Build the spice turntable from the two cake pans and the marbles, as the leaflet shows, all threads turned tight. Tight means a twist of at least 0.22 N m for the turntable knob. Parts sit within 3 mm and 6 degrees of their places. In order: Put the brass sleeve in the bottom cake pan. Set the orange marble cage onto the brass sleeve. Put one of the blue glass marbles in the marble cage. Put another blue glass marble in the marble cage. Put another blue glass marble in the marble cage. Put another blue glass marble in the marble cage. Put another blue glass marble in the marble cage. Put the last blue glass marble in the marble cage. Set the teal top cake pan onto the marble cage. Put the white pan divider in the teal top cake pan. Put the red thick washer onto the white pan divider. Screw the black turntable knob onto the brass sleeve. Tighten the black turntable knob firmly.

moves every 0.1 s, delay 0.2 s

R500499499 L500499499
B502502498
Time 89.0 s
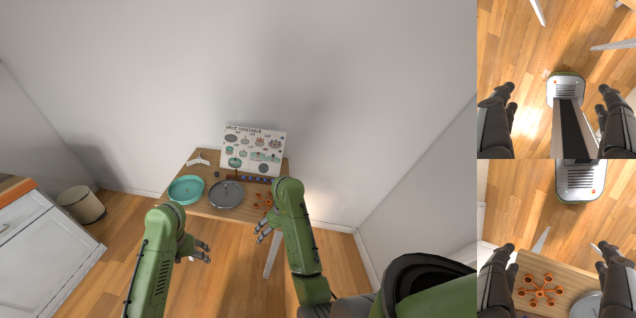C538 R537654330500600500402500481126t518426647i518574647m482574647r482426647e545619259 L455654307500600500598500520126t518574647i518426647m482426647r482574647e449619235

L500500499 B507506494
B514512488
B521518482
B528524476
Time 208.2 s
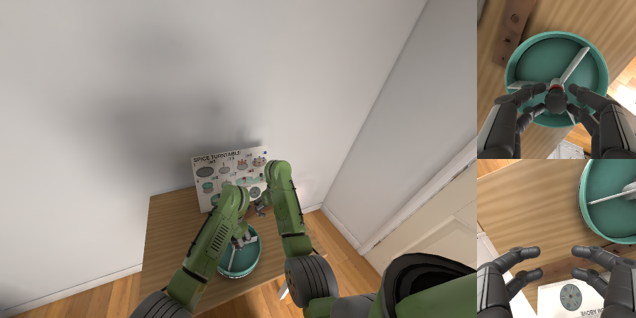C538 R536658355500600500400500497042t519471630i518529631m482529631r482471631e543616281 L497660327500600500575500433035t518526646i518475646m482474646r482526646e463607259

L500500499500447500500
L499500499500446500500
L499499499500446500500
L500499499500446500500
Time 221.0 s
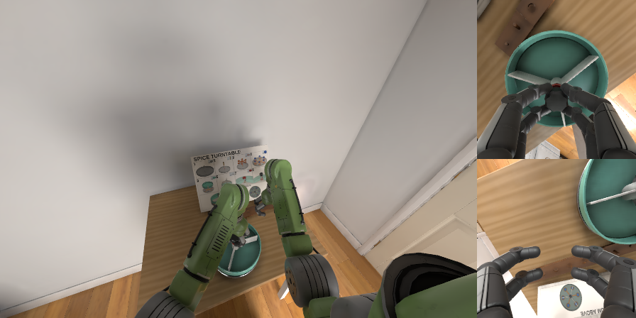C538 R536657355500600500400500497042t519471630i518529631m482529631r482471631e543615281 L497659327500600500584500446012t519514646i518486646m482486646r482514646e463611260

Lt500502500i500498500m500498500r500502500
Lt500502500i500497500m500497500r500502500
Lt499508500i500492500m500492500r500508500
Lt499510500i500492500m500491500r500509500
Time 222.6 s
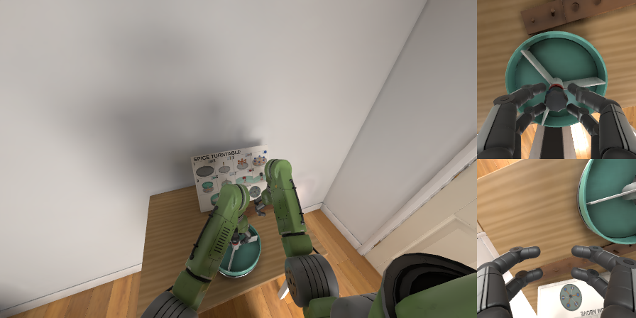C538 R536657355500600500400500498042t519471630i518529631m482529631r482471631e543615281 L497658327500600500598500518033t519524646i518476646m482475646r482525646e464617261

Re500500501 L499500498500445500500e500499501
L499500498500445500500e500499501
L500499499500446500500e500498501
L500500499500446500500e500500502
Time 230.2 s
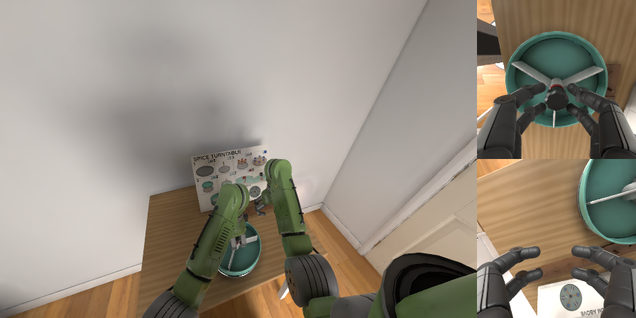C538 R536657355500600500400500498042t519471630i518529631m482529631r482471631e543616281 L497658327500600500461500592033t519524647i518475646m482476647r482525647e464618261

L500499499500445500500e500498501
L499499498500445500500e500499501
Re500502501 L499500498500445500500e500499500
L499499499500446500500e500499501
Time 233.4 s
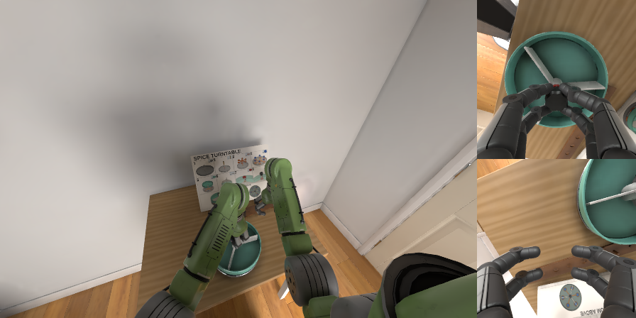C538 R536656355500600500400500497042t519471630i518529631m482529631r482471631e543615282 L497658328500600500443500582007t520511644i518488645m482488645r482513645e463612260

Re500499500 L500506499500556501500e500504500
L500507499499553500500e500502500
L500507499499535500500e499501499
hold
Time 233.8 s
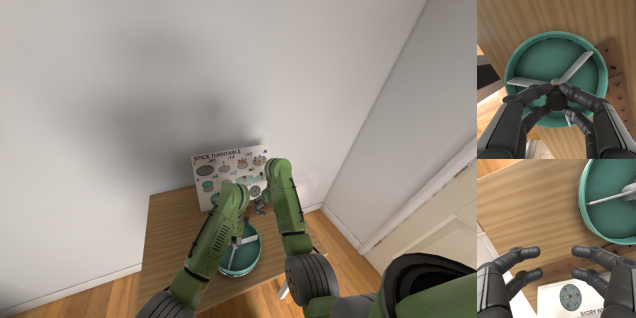C538 R536656355500600500400500498042t519471630i518529631m482529631r482471631e543615282 L497658328500600501520499598007t520511644i518488645m482488645r482513645e464612261

hold
L500507498500500500500
hold
hold
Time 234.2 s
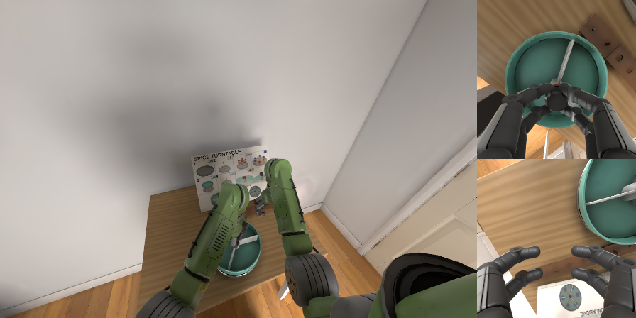C538 R536656355500600500400500497042t519471630i518529631m482529631r482471631e543615282 L497658328500600500549500587007t520511644i518487645m482488645r482513644e464612261

L500507499499516500500t498478488i501534479m501533480r501465478e500505501
L500507499499532500500e500504501
L500507499499539501500e500505500
L500507499500540501500e500504499
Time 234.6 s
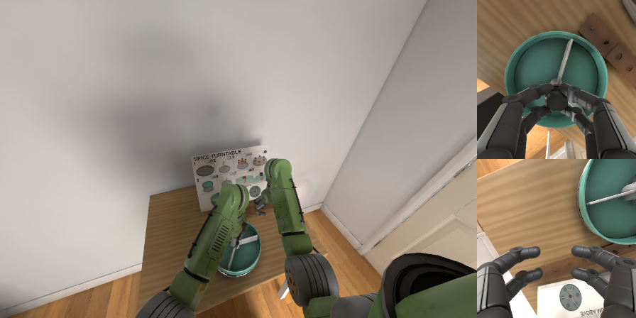C538 R536656356500600500400500498042t519471630i518529631m482529631r482471631e543615282 L497658328500600500562499578007t520511644i518487645m482487645r482512644e464612261

L500507498500540500500i501534479m501534480r501465479e500505499
L500507499499539500500i501534479m501534480r501465479e499502499
L500507499499535500500i501535478m501533480r501465478e500502500
L500507499499530500500i501535478m501533480r501465478e500504500
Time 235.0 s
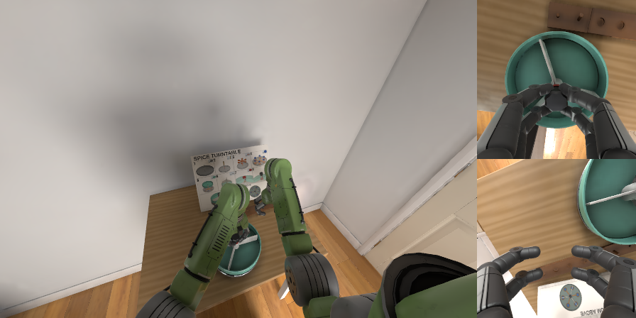C538 R536656355500600500400500498042t519471630i518529631m482529631r482471631e543615282 L497658328500600501592500538007t520511644i518487645m482488645r482513644e463612261

L500507499500527500500t499478487i500534479m500534479r500466479e500504499
L500506499500527500500e500504499
L500506499499528500500e500504500
L500506499499526500500e500503501
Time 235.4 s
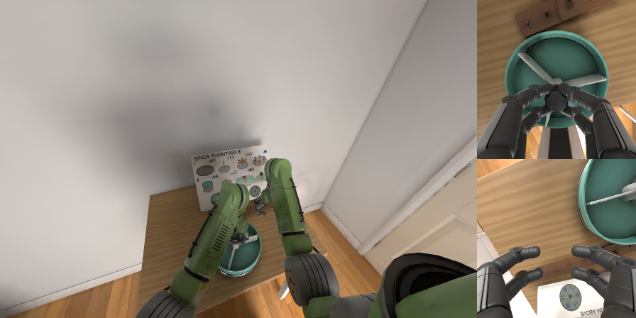C538 R536656356500600500400500498042t519471630i518529631m482529631r482471631e543615282 L497658328500600501600500495007t520510644i518487645m482488644r482513644e463612261

L501506500499517500500
Lt496480489m500528482
hold
hold
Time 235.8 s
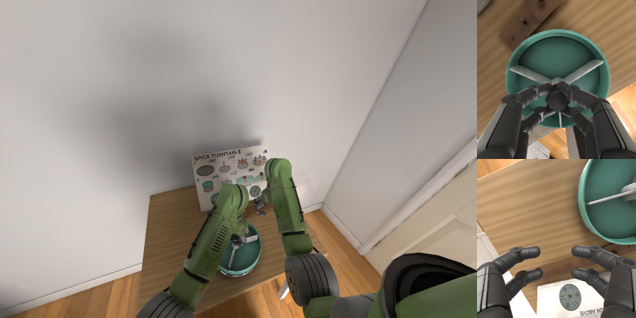C538 R536656356500600500400500498042t519471630i518529631m482529631r482471631e543615282 L497658328500600501593500463006t523508643i518487644m482493643r482512644e464612261

L502505500499497500500t497484491i500530484m500522486r500472484
L502504500499493500500t497500498i500510495m500503497r500492495
L502500500499492501500t496522503i500485502m500478503r500517502
L502497500499493501500t496526503i500476502m500470503r500526502
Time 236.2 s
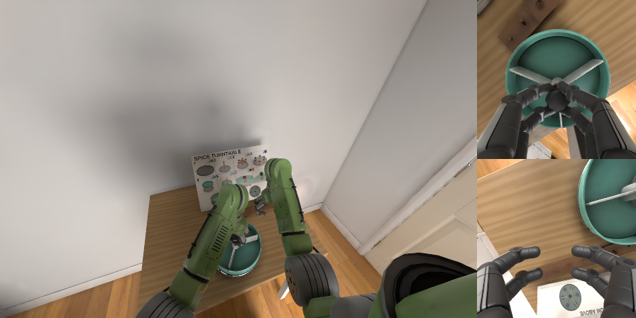C538 R536656356500600500400500497042t519471630i518529631m482529631r482471631e543615282 L497658328500600501594500466006t523508643i518486644m482493643r482511644e464613261

L502496500500496500500t496531503i500473502m500467503r500530502
L501495498t498516501i500484501m500481501r500518501
L499489497t499505500i500495500m500494500r500506500
L496482498500499500500t500499500r500499500
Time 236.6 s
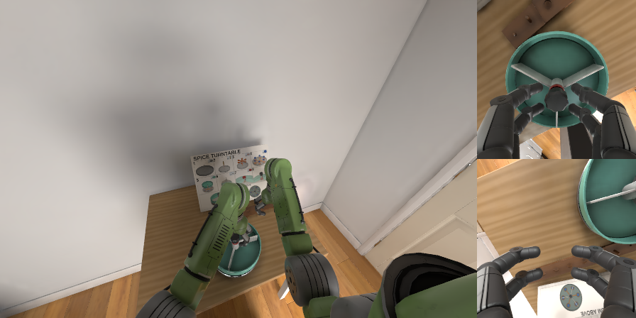C538 R535656355500600500400500497042t519471630i518529631m482529631r482471631e542615281 L497658328500600500596500473051t519534646i518467646m482467646r482533646e463612260

Re500499501 L486476500500495500500t500498500m500502500e497494503
L475475501500490500500e493495501
L462485503500487500500e488497499
L452495505499486500500
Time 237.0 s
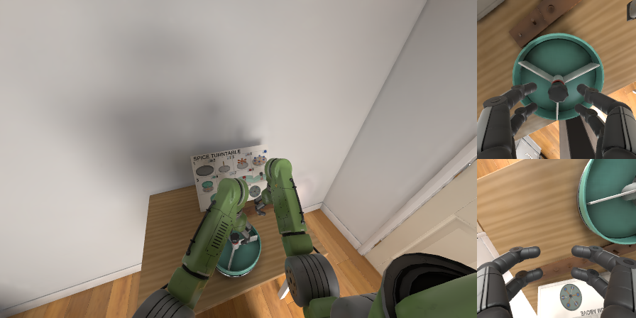C538 R536656355500600500400500497042t519471630i518529631m482529631r482471631e543614281 L495651328500600500597500476062t518539646i518461647m482461646r482539646e463609261

L449503505499486500500
L453504505500487500500
L464505503500490501500
L477504501500493501500
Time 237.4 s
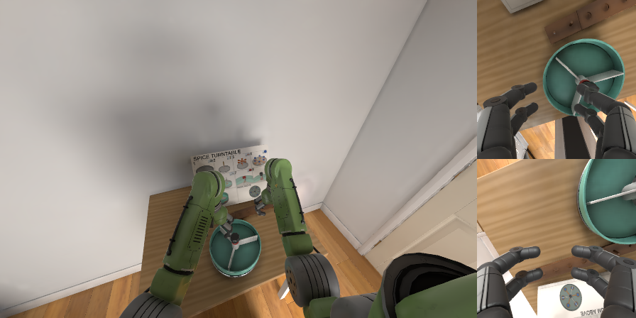C538 R536656355499600500400499497042t519471630i518529631m482529631r482471631e543614281 L477648330501600500600499495061t518538646i518461646m482462646r482538646e457609259

L489502500
hold
hold
hold
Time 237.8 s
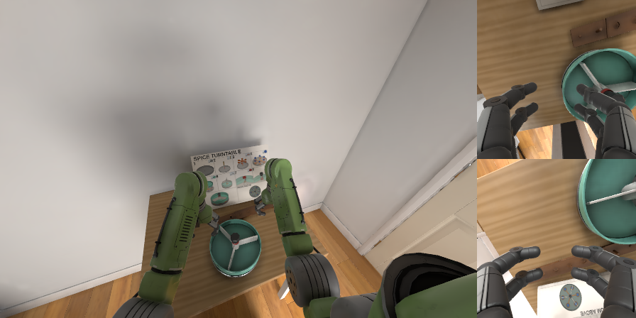C538 R536656355500600500400500497042t519471630i518529631m482529631r482471631e543614281 L466649331500600500600500506061t518538646i518461646m482462646r482538646e454610259

hold
hold
hold
hold
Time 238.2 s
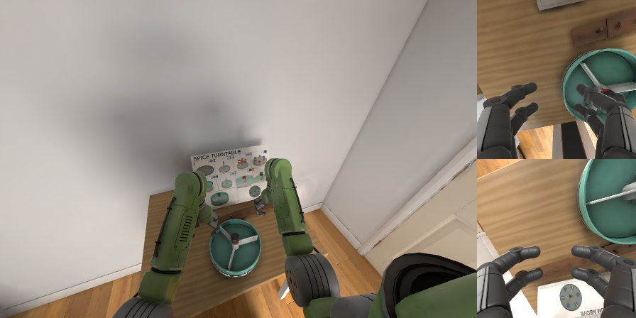C538 R536656355500600500400500497042t519471630i518529631m482529631r482471631e543614281 L466649331500600500600500506061t518538646i518461646m482462646r482538646e453610259

hold
hold
hold
hold
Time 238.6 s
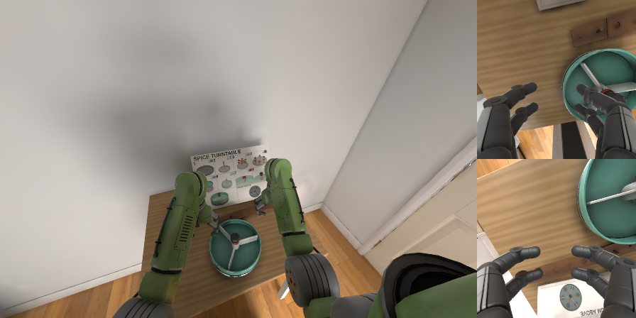C538 R536656355500600500400500497042t519471630i518529631m482529631r482471631e543614281 L466649331500600500600500506061t518538646i518461646m482462646r482538646e454610259

hold
hold
hold
hold
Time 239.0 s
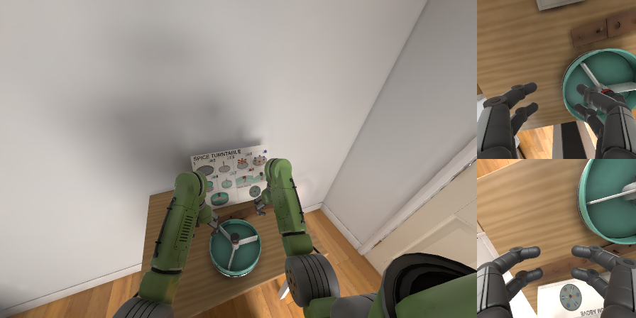C538 R536656355500600500400500497042t519471630i518529631m482529631r482471631e543614281 L466649331500600500600500506061t518538646i518461646m482462646r482538646e454610259

done
